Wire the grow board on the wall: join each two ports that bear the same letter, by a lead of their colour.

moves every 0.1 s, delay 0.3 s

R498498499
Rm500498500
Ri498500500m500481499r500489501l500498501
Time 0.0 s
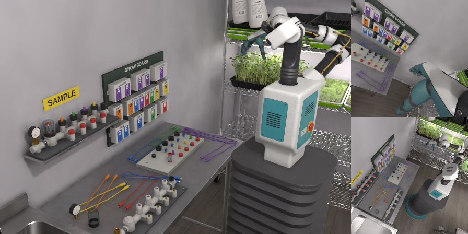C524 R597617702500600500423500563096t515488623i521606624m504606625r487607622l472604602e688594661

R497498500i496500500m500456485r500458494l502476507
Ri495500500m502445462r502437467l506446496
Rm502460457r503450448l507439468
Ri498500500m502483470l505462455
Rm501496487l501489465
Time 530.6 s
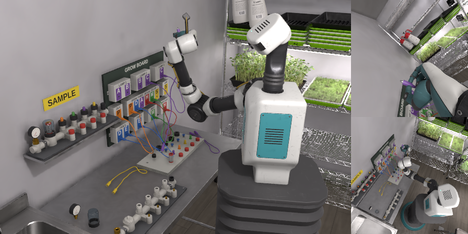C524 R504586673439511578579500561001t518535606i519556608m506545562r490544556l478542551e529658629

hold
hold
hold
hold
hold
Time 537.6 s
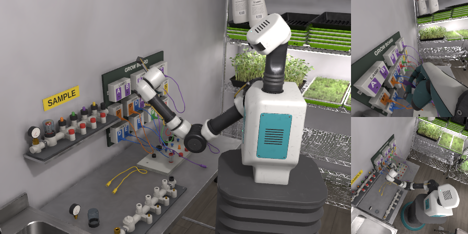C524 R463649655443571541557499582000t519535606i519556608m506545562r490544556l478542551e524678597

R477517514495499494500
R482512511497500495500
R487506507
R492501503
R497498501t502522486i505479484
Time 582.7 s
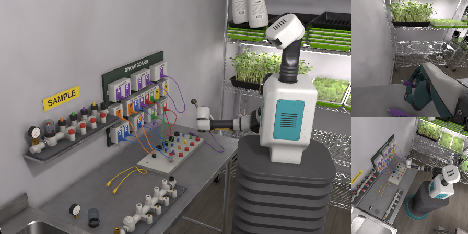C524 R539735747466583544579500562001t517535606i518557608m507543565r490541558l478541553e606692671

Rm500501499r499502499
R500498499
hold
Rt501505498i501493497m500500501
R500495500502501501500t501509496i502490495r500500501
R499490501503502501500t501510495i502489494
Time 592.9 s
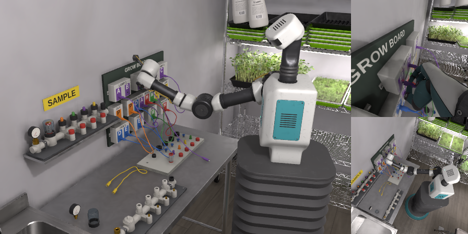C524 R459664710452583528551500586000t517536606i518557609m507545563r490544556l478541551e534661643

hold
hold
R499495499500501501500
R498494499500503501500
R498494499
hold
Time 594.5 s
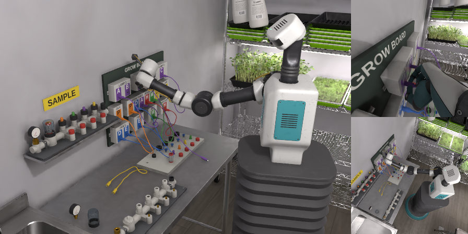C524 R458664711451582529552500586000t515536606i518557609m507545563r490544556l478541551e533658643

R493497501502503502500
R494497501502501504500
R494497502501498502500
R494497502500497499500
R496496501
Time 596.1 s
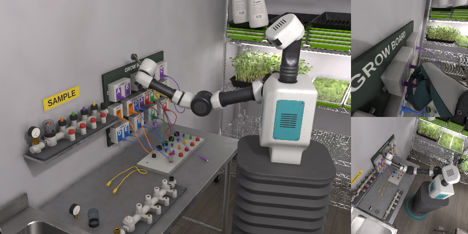C524 R458663711453583530553500585001t515535606i518557609m507545563r490544556l478541551e532658643

R512487493t502496500m500499506r500499503l500499503
R515483490t502500500i500502499m500500506r500499505l501498506
R517481489m499500506r500499503
R516482490t501501500m499500505r500497504l500500503
R513485492r500498504l500500502
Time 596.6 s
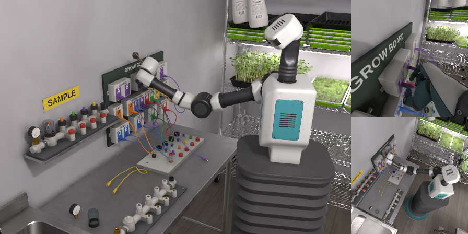C524 R460660709452583530553500585012t516528606i517565608m507544568r490542559l478541554e533659642

R509489494m500500502l500500502
Rr500500502
Rr500500502
R501498499
hold
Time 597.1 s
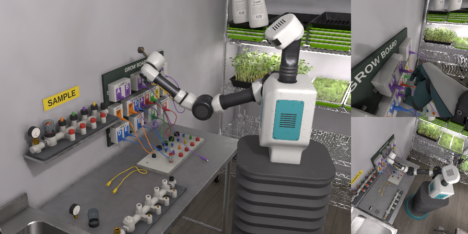C524 R467654706452583530553500585010t517530606i518565608m506544574r490540565l478539559e534662642

hold
hold
R502497498
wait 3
R504497498499498500500t500497500i500503500
R507495498498494500500
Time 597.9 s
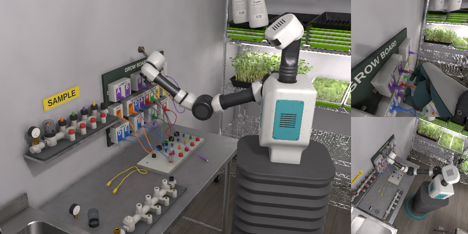C524 R467653706453583530553500585010t517530606i518565608m506544574r490540566l478539559e534662642

R511492497497489500500
R515490494497484499500
R518487491498478498500
R519486489498473497500
R515487490500471497500
R511490492501471496500
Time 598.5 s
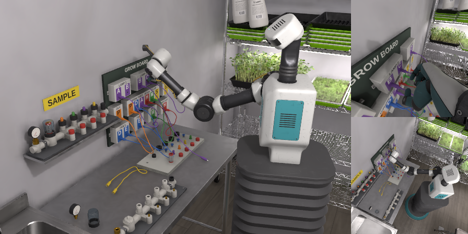C524 R470651704449584520540503592014t517527606i518568608m506544574r490540566l478539559e537665645

R507494493502471495500
R505494494502471495500
R505495494503471495500
R505496494503471495500
R506496494503471495500
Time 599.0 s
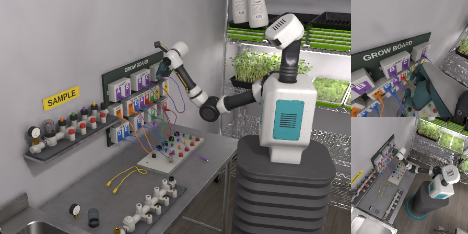C524 R477647700452587494491502600014t517527606i518568608m506544574r490540566l478539559e545669655

R507496493503471496500
R508497492503471496500
R509499491504471496500
R510500490505471496500
R511501488505471496500
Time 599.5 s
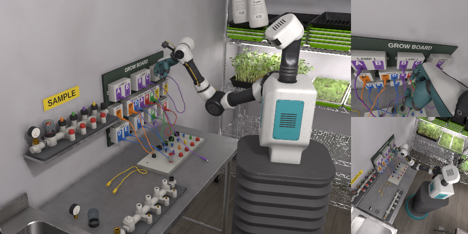C524 R480646696468592478442500582014t517527606i518568608m506544574r490540566l478539559e553667669

R512502488505472497500
R513504488506472497500
R513506489506472498500
R513507489507472498500
R512509489507472499500
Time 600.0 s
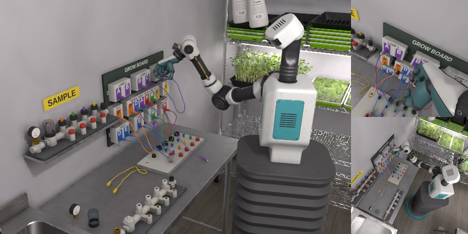C524 R486647692488596475409500542014t517527606i518568608m506544574r490540566l478539559e562664678

R511512489507471499500
R512515489506471500500
R514519489505471500500
R516524488504471500500
R519531486502471500500
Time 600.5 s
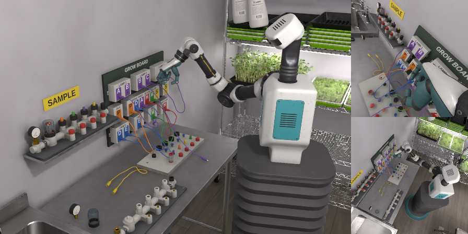C524 R493653687502599485400501492014t517527606i518568608m506544574r490540566l478539559e569663683

R523539483499473499500
R526546481496475498500
R528550479494479497500
R528551479494483496500
R527551480494487495500
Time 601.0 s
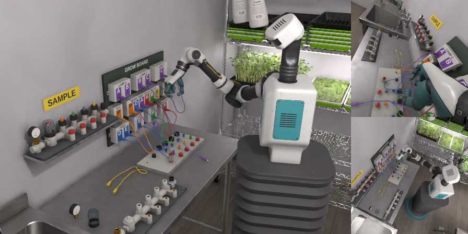C524 R502668681508599493418502443014t517527606i518568608m506544574r490540566l478539559e580665688

R525551481494490494500
R525553483494493494500
R524554486494495494500
R521556489495497493500
R517555492495497492500
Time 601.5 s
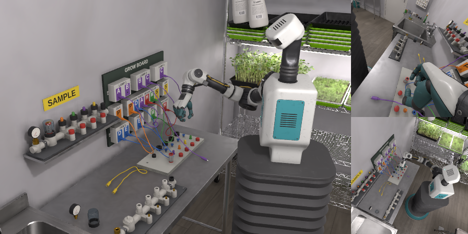C524 R516695671519597486438501421014t517527606i518568608m506544574r490540566l478539559e595671688

R513549493495497493500
R510541492496497494500
R507527493497498495500
R505515495
R502506497500500499500
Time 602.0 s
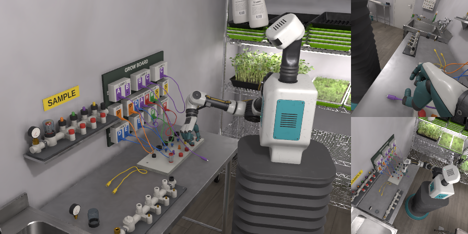C524 R527724666532592478444500417014t517527606i518568608m506544574r490540566l478539559e600684679

R501501498
hold
hold
hold
hold
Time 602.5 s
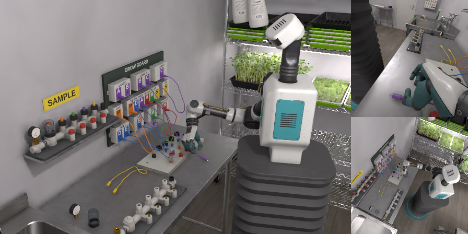C524 R530733663537590476445500416014t517527606i518568608m506544574r490540566l478539559e599689674

R499499500
hold
hold
hold
R504501500500498500500
R509505501500496500500
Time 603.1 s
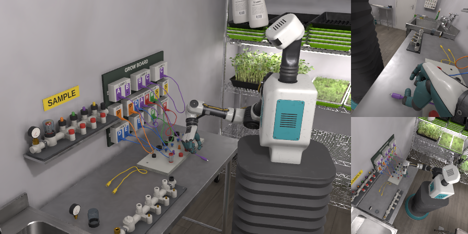C524 R529733664537590476445500416014t517527606i518568608m506544574r490540566l478539559e598689674

R515511504500493500500
R519517505500491500500
R516523503500493500500
R510526501500496500500
R504521500
R500513499
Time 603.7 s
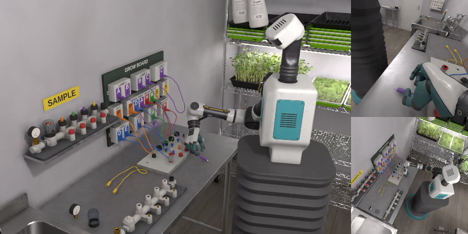C524 R535738666539590479453500412014t517527606i518568608m506544574r490540566l478539559e600689673

R499506499
hold
R501501499i499500500
Rt499505500i500495500
hold
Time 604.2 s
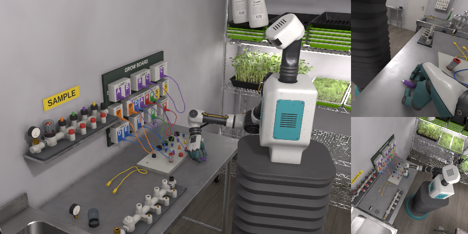C524 R537747666539590480456499410014t518527606i518568608m506544574r490540566l478539559e598692669

hold
Ri500496501
Rt499501501i500496501
Rt499497501i500496501
Ri500495500
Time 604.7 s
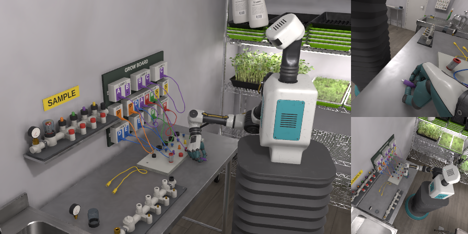C524 R537747666539590480456499410008t518531606i518564607m506544574r490540566l478539559e598692669

Ri500495500
Ri500495500
Ri500496501
Rt499501500i500499499r500501499
Rt500506498i501495497m500500498r500501498l501500498
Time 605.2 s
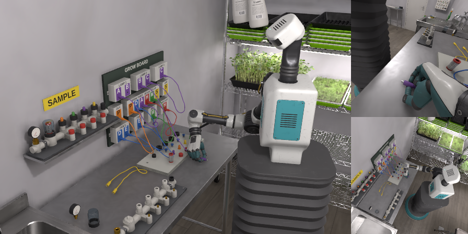C524 R537747666539590480456499410005t518530606i518558608m506544574r490540566l478539559e598693669

Rt501511496i502492494m500500497r500500497
Rt501511496i502490495m500500497r500500497l501500497
R501498499t500510496i502489495m500500497r500500497
R501494498m500500497r500500497l500500498
R501489498m500500497r500500497l500500498
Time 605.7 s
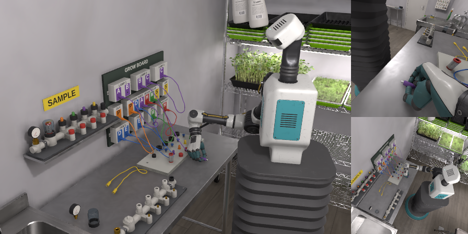C524 R537747667539590480456499410001t518533605i519556607m506544572r490540564l479540558e598692669

R500485499t501507496i502490495m500500497r500500497l500500498
R500481499t500504498i501493497m500500497r500500497l500501498
R500476499m500500497r500501497l500501498
R500473499m500500497l500501498
R500472499l500501498
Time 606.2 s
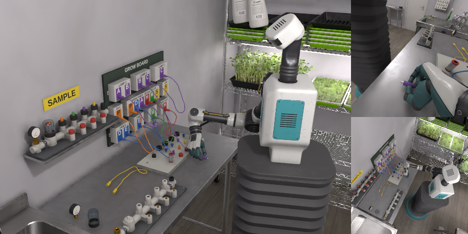C524 R537744666539590480456500410001t518534606i519556608m506544567r490540560l479540554e600691671

R501477499m500501498r499501499
R500483499
R500490499
Rr500502499
hold
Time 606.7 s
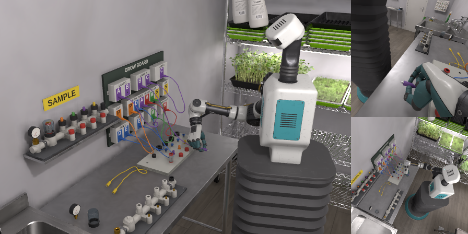C524 R537731666539590481456500410001t518534606i518556609m506544563r490541557l478541551e602686677

hold
hold
R498494501501500501500t501505497i502491495
R496488503502502502500t501509495i502488493m500500501r500500501
R492477506504504505500t501511495i503487492
R489467507504505507500t501511494r499500500
